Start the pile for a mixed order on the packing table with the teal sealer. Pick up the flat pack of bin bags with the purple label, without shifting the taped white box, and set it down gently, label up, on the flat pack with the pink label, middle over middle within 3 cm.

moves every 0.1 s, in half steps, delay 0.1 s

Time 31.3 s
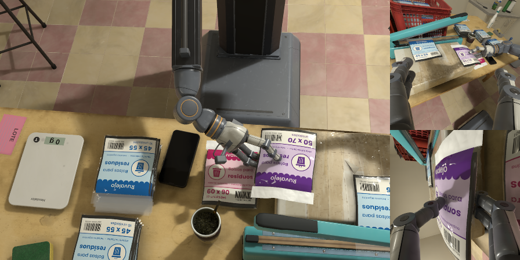C562 R529753356582539459459591505027t500476645i512520646m488520646e479721404 L610696394437543436424479561126t500575645i512426647m488426647e631672451

hold
Rt500501500i500501500
R501498502
hold
R501500502
Rt500502499
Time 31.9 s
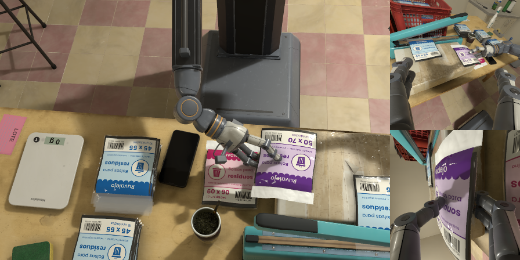C562 R529753356582539459459591505029t500476646i512522647m488522647e479721405 L610696394437543436424479561126t500575645i512426647m488426647e631672451

hold
hold
R501492502t500505500i500495500m500495500
R499488502
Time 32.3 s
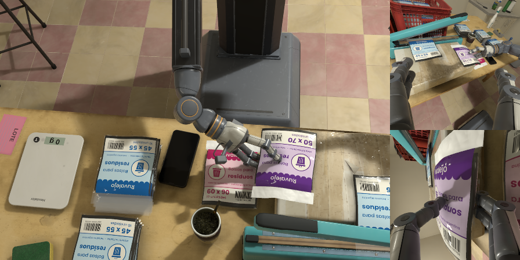C562 R529753356582539459459591505027t500477645i512522647m488521647e479721405 L610696394437543436424479561126t500575645i512426647m488426647e631672451

R497486503t500505500i500495500m500494500
R496486501t500505500i500495500m500495500
R496486501t500504499i500497499m500497499
R498486501t500508497i500493498m500494498
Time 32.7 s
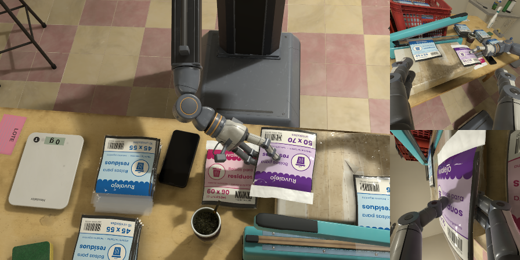C562 R529751356582539459459591505015t500483645i512516647m488515647e479719405 L610696394437543436424479561126t500575645i512426647m488426647e631672451

Rt500513495i500490496m500490496
Rt500500501i500499501m500500501
R499496502t500500501i500499500m500499500
Rt500503499i500497499m500497499
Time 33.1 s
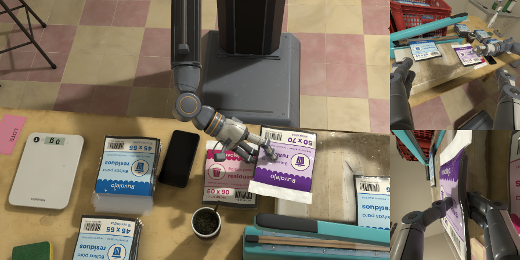C562 R529750356582539459459591505008t500487645i512513646m488512646e479718405 L610696394437543436424479561126t500575645i512426647m488426647e631672451

Ri500495498
Rt500503499i500497499m500498499
Rt500500501i500499500m500500501
Rt500499501i500501501m500501501
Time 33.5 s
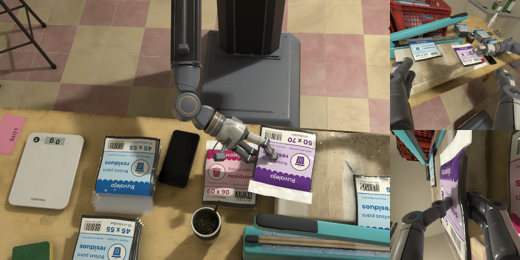C562 R528749356582539459459591505004t500489644i512511645m488510645e478718405 L610696394437543436424479561126t500575645i512426647m488426647e631672451

Rt500499501
hold
hold
R498494501
R498492501t500503499i500497499m500498500
